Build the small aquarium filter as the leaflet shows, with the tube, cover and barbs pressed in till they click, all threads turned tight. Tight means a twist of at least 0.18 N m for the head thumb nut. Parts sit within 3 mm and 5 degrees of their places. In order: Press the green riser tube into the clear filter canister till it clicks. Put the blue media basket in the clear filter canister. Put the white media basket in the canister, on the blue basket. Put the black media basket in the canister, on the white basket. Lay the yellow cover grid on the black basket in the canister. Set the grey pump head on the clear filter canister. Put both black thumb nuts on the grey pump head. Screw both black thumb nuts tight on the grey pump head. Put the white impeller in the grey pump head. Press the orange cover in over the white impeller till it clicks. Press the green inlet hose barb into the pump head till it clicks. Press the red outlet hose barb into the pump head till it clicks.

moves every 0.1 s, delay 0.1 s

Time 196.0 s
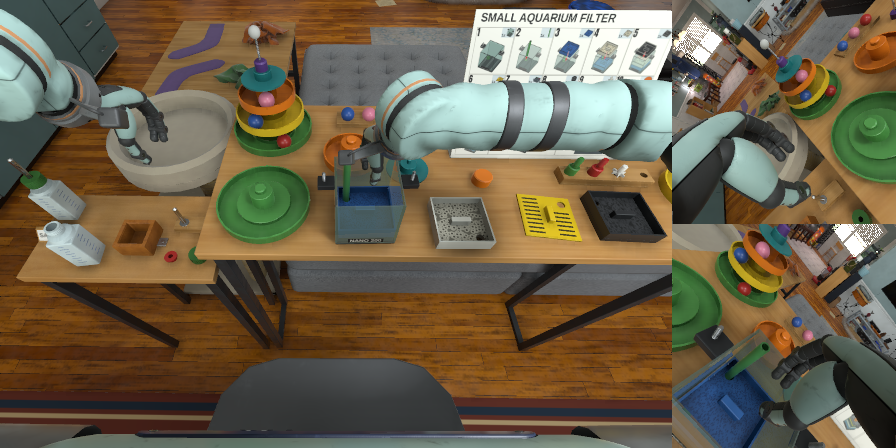C557 R517600339499600495484505599025t513520604i520558605m505558605e598551300 L432584333500600500495500400034t512484604i520437606m505437606e373536263 E500554

R544485495501477501500
R543494495501472501500
R537500496500471501500
R531503497500471501500
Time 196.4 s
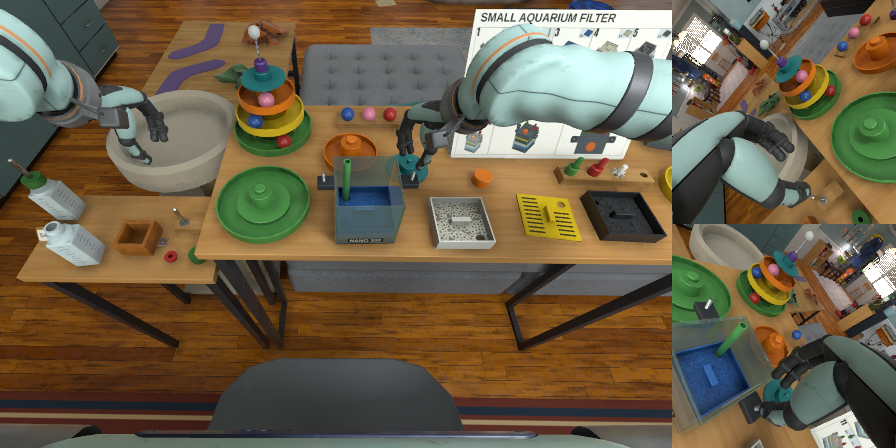C557 R535593337499600496450503586025t513520604i520558605m505558605e616551285 L432584333500600500495500400034t512484604i520437606m505437606e372536263 E500554

R525505498501470501500
R523507498501470500500
R521509498501470500500
R519510497501470500500
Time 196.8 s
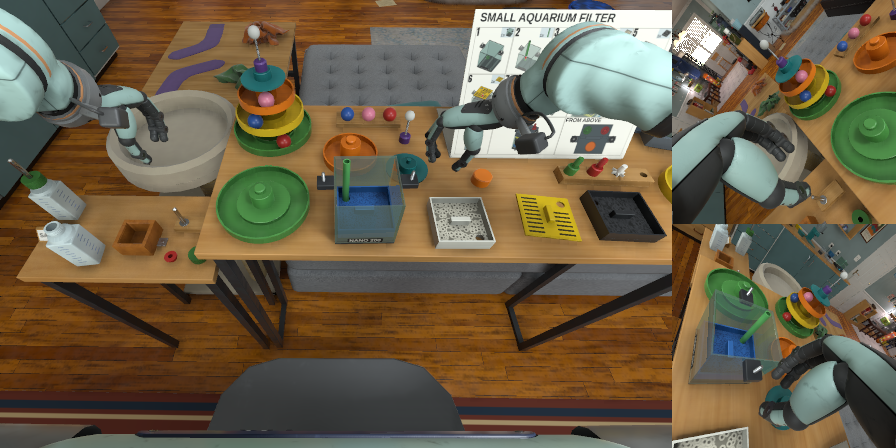C557 R546595337499600496417501556025t513520604i520558605m505558605e622554278 L432584333500600500495500400034t512484604i520437606m505437606e372536263 E500554

R517510497501471501500
R515510498501471501500
R513511498501470500500
R512512498500470500500
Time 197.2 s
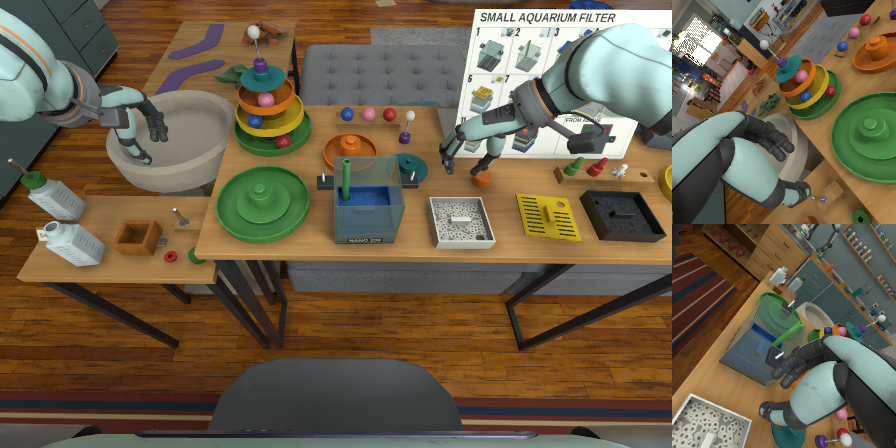C557 R554599336499600498401499514025t513520604i520558605m505558605e620560279 L432584333500600500495500400034t512484604i520437606m505437606e372536263 E500554

R511512498500471500500
R510512498501471500500
R509513498501470500500
R507513498501471499500
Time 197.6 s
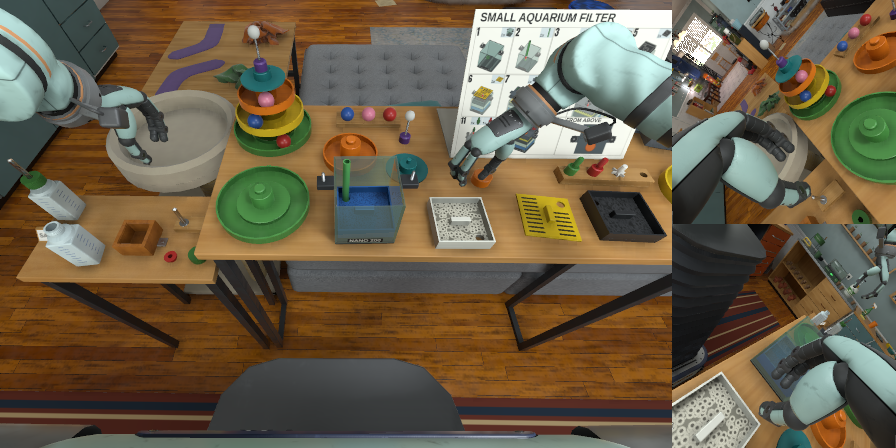C557 R559605336499600498405498469025t513520604i520558605m505558605e615564285 L432584333500600500495500400034t512484604i520437606m505437606e372536263 E500554

R506513498501471499500
R506514498500471500500
R505513498501471500500
R504514498501471499500
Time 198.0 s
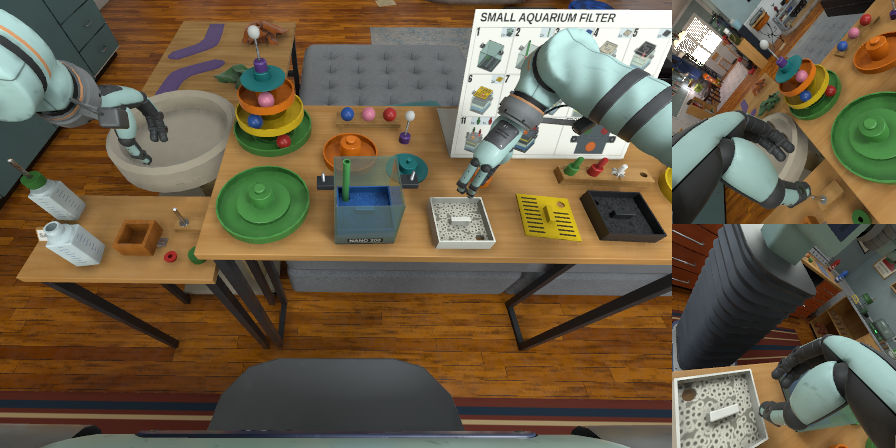C557 R561610335499600498428498430025t513520604i520558605m505558605e608566291 L432584333500600500495500400034t512484604i520437606m505437606e372536263 E500554

R503514498501471499500
R503514498501471500500
R503515499501471499500
R502514499500473499500e485495512
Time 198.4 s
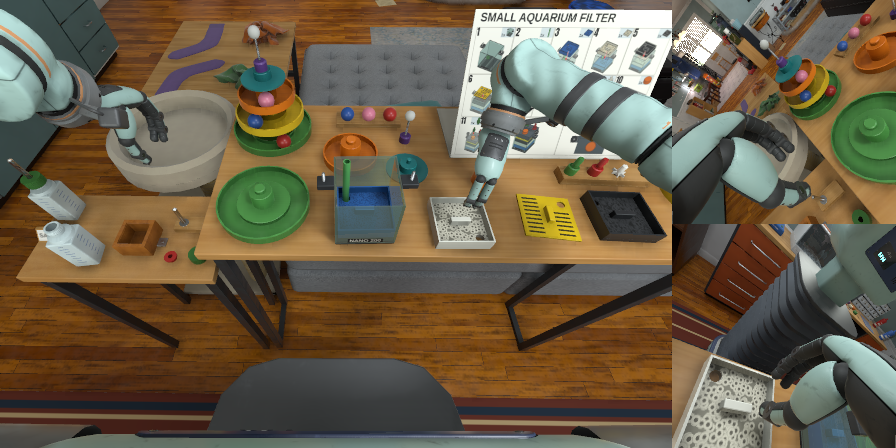C557 R563616335499600499466499406025t513520604i520558605m505558605e602568296 L432584333500600500495500400034t512484604i520437606m505437606e372536263 E500554

R500512499500477499500e488491510
R500511499501482500500e491492508
R501512498501489500500e495496504
R501511498500495500500
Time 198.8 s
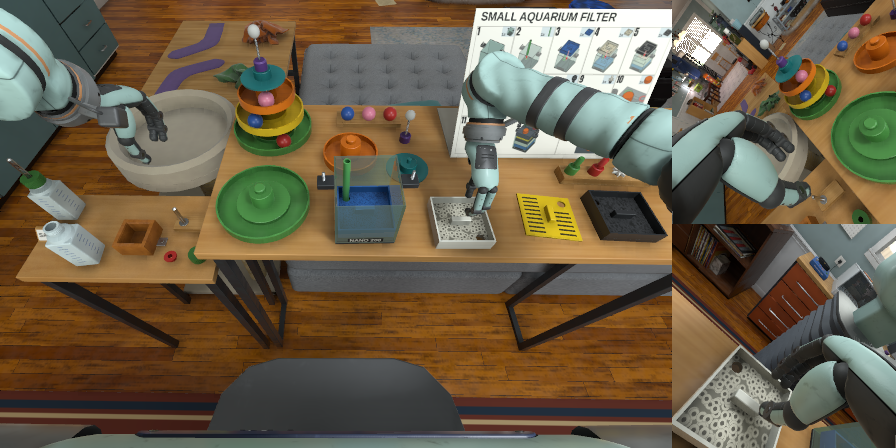C557 R563622335500600500498500400025t513520604i520558605m505558605e598565299 L432583333500600500495500400034t512484604i520437606m505437606e372536263 E500554

hold
R500503499
hold
hold
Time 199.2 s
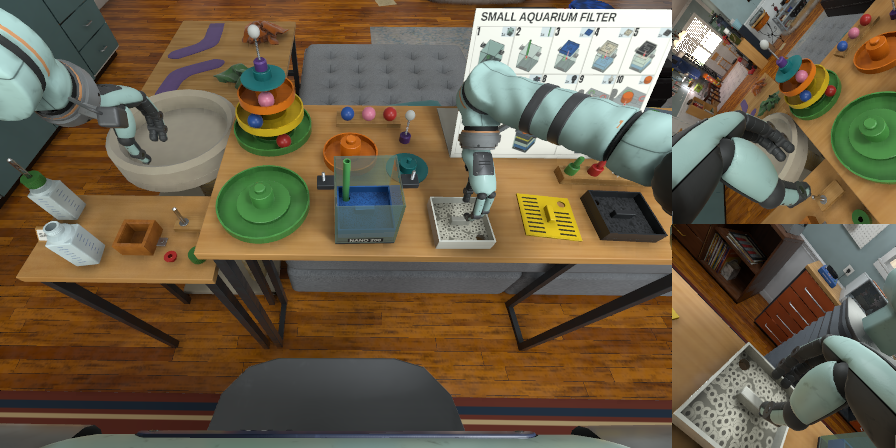C557 R563624335500600499500499400025t513520604i520558605m505558605e597566299 L432583333500600500495500400034t512484604i520437606m505437606e372536263 E500554

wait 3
R500501499
hold
hold
R500508499501500500500t500499500i500502500m500502500
R500515499t500498500m500503500
R500519498
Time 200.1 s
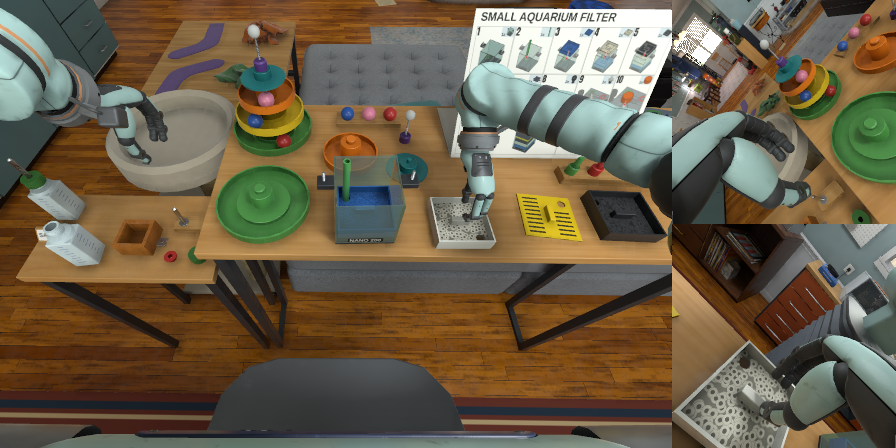C557 R563626335500600500500500400026t513520604i520559605m505559605e597569299 L432583333500600500495500400034t512484604i520437606m505437606e372536263 E500554

R501519499
R501516499
R500512499
hold
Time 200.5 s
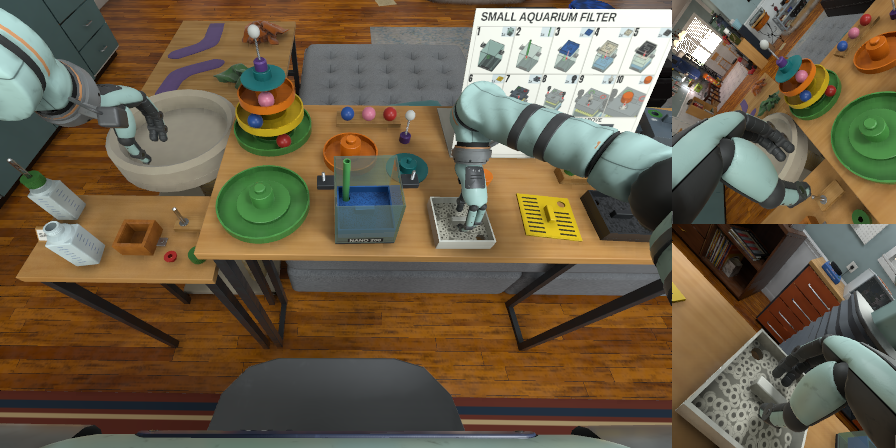C557 R563633335500600500500500400029t513519604i520560606m505561605e595573298 L432583333500600500495500400034t512484604i520437606m505437606e372536263 E500554

hold
hold
R501501499t500505500i500494500m500495500
hold
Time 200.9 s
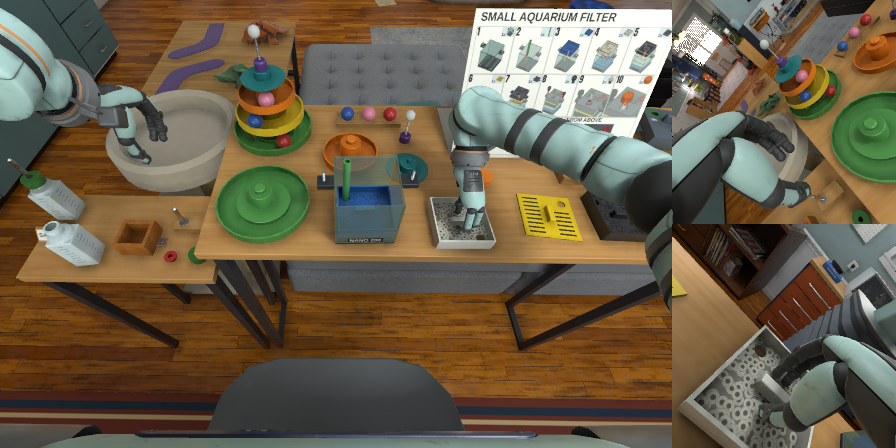C557 R563634335500600500500500400027t513519604i520559606m505560605e595574298 L432583333500600500495500400034t512484604i520437606m505437606e372536263 E500554

Ri500494500m500495500
Rt500504500i500494500m500495500
Ri500494500m500495500
Rt500503500i499494500m500495500
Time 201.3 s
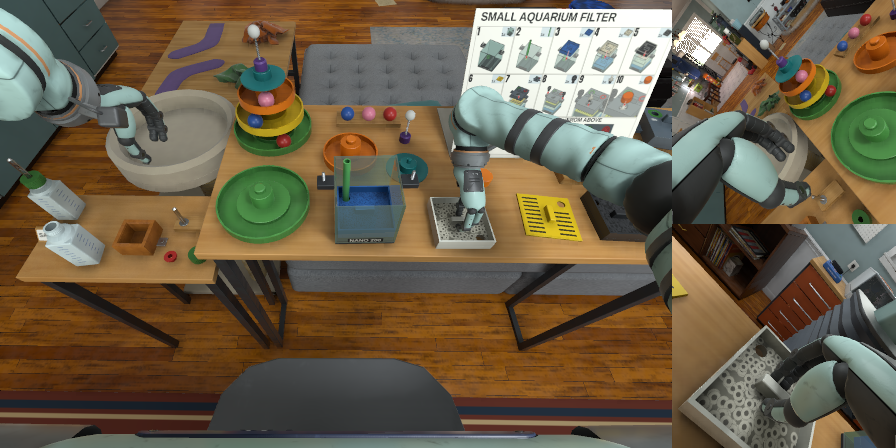C557 R563634335500600500500500400014t513525604i521551606m505553605e595574298 L432583333500600500495500400034t512484604i520437606m505437606e372536263 E500554

Rt500504500i499499499m500495499
Rm500495500
Rt500499500m500495500
Rt500503499i500498500m500499499
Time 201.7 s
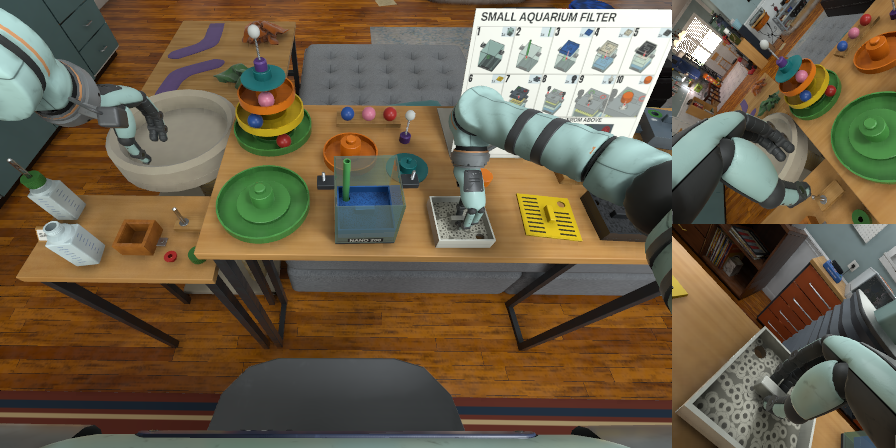C557 R563634335500600500500500400010t513526605i520550605m506548606e595574298 L432583333500600500495500400034t512484604i520437606m505437606e372536263 E500554

Rt501510497i500495499m499497497
Rt501517495i499492498m499495497
Rt501516495m499494497
R500499499i498492497m500493497
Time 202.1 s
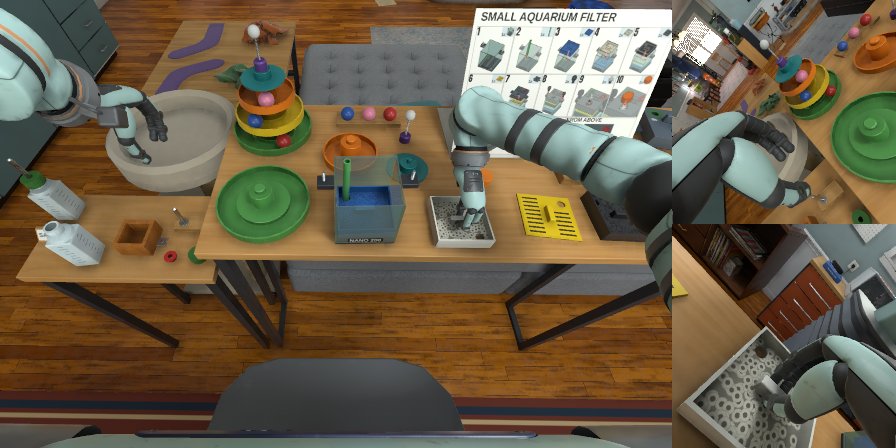C557 R563634335500600500500500400007t513529604i520548605m505548605e595574298 L432583333500600500495500400034t512484604i520437606m505437606e372536263 E500554

R500493499
R500482498
R501477498500506500500
R501479498500518500500
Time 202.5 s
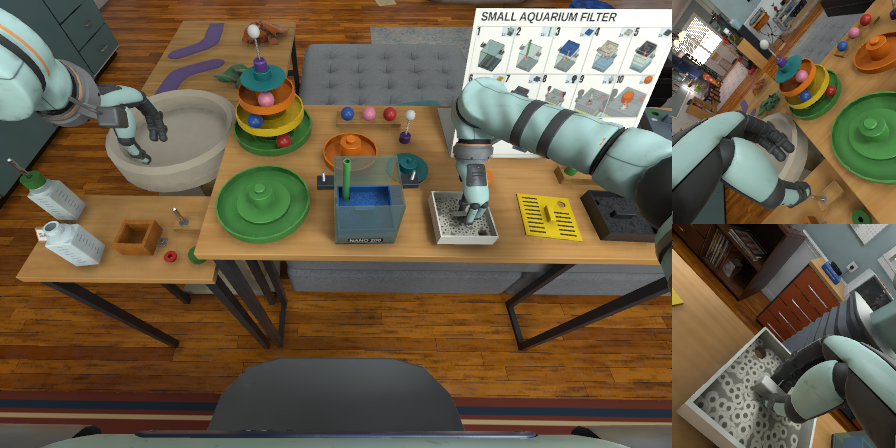C557 R563628335500600500496500400007t513528604i519548605m506548605e597569298 L432583333500600500495500400034t512484604i520437606m505437606e372536263 E500554

R501482497500526500500
R501482497500528500500
R500483497500529501500
R500483497500529501500
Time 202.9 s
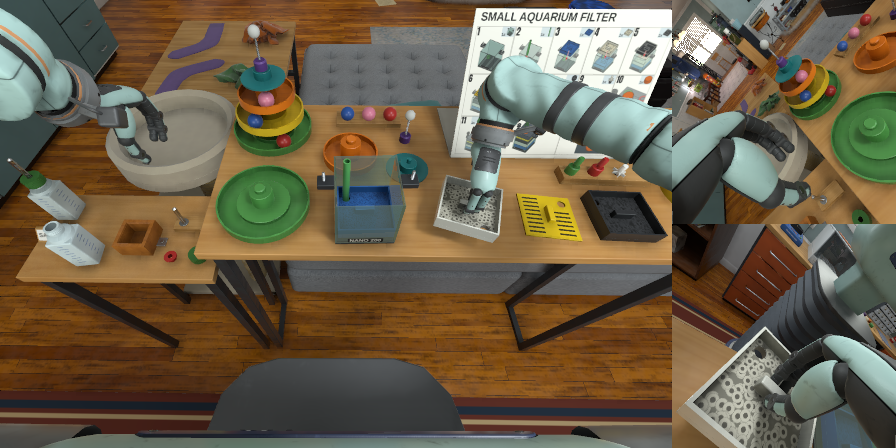C557 R563619334501600501456501410007t513528604i519548605m506548605e605564294 L432583333500600500495500400034t512484604i520437606m505437606e372536263 E500554

R499483497500529500500
R498484497500529500500
R497484497500529501500
R496484497500529501500
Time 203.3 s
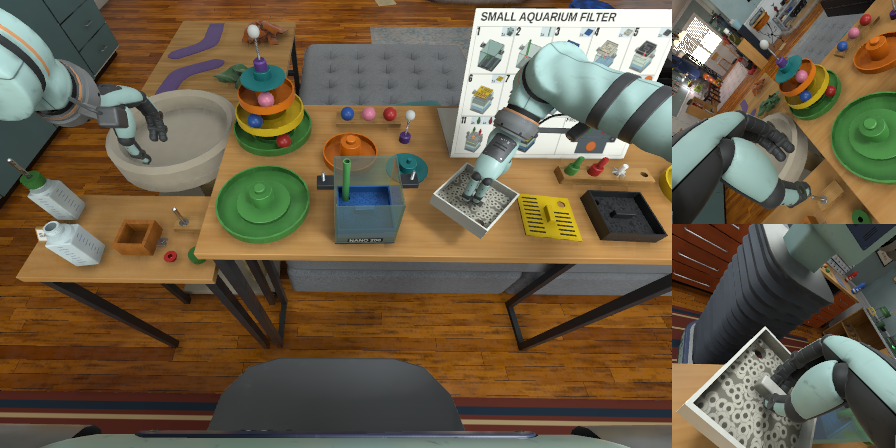C557 R562612333501600500421501439007t513528604i519548605m506548605e613561287 L432583333500600500495500400034t512484604i520437606m505437606e372536263 E500554

R495484497500529501500
R495484498500529500500
R494485498500528500500
R492485498501528501500
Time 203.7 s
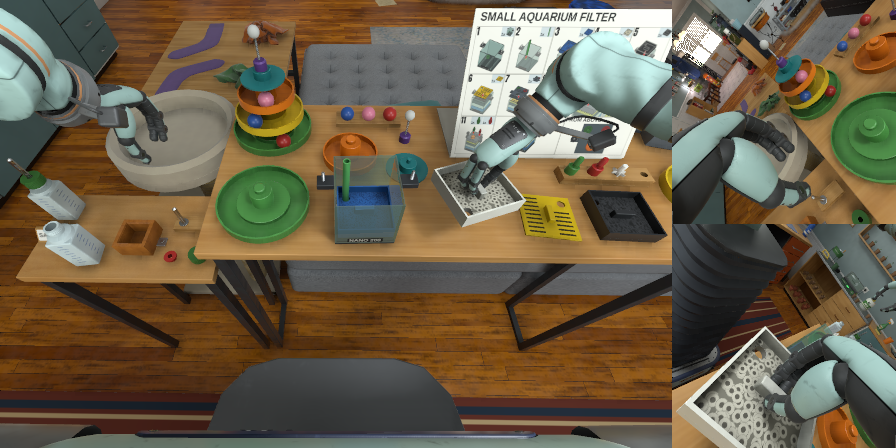C557 R559605333501600500402501479007t513528604i519548605m506548605e620556280 L432583333500600500495500400034t512484604i520437606m505437606e372536263 E500554

R491485498501529501500
R490486498500529501500
R488486498500529501500
R487486499500529500500
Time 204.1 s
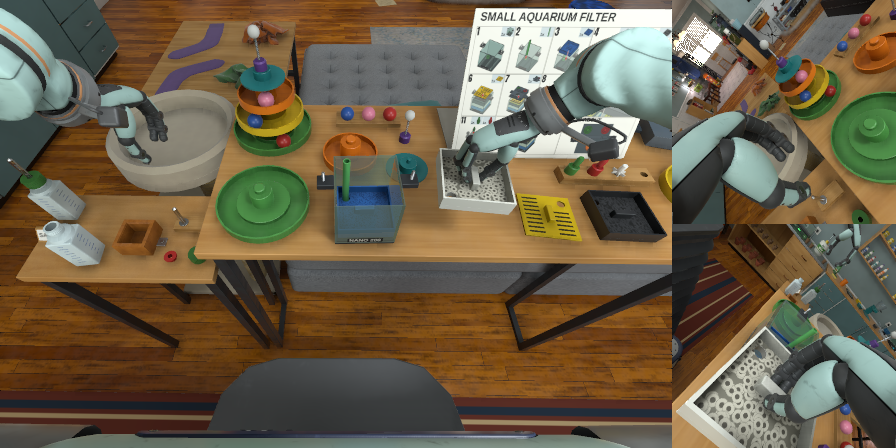C557 R555598333501600500403500523007t513528604i519548605m506548605e624550274 L432583333500600500495500400034t512484604i520437606m505437606e372536263 E500554

R486487499500529500500
R484488499500529501500
R482488500500529501500
R480489500500529500500
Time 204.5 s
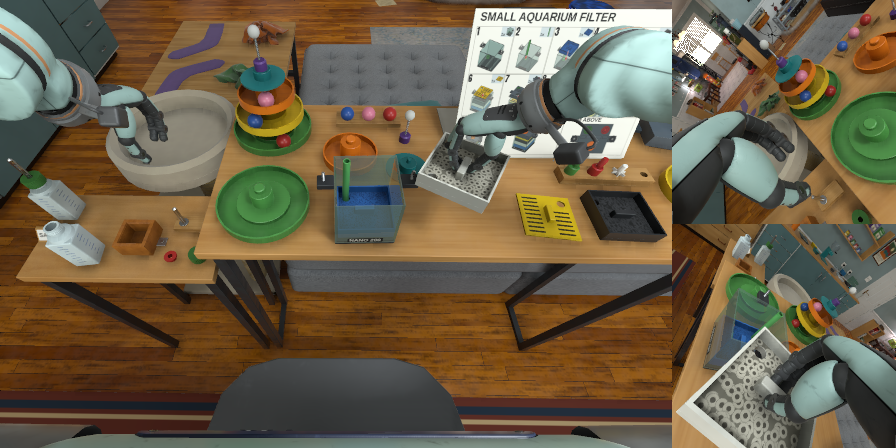C557 R548592333501600500422500563007t513528604i519548605m506548605e623544274 L432583333500600500495500400034t512484604i520437606m505437606e372536263 E500554

R477490500500529500500
R474491501501529501500
R470493502501530501500
R466495503500530501500
